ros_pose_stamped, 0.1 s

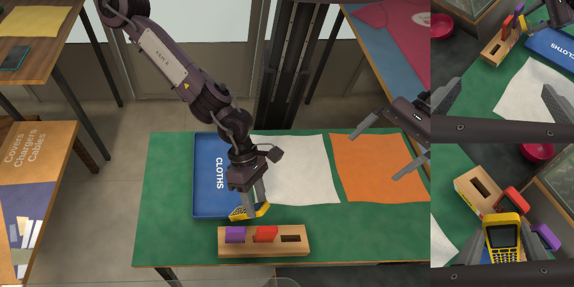R 430 -116 906, 55 30 -78, 78 -52 35, 47. L 346 130 1030, 39 -57 -73, -82 -57 0, 110. Base. Camera 693 -198 1539, -57 -4 -82, -7 100 0
right_pose: {position: {x: 0.4297, y: -0.1160, z: 0.9061}, orientation: {x: 0.806, y: 0.489, z: 0.333, w: 0.014}}
right_gripper: {position: 0.0470}
left_pose: {position: {x: 0.3465, y: 0.1304, z: 1.0304}, orientation: {x: 0.822, y: -0.432, z: 0.326, w: 0.174}}
left_gripper: {position: 0.1100}
base: {forward: 0.0000, left: 0.0000, turn_left: 0.000}

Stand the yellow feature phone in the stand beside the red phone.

right_pose: {position: {x: 0.4335, y: -0.0865, z: 0.9154}, orientation: {x: 0.841, y: 0.373, z: 0.391, w: -0.012}}
right_gripper: {position: 0.0360}
left_pose: {position: {x: 0.3466, y: 0.1303, z: 1.0303}, orientation: {x: 0.823, y: -0.432, z: 0.326, w: 0.174}}
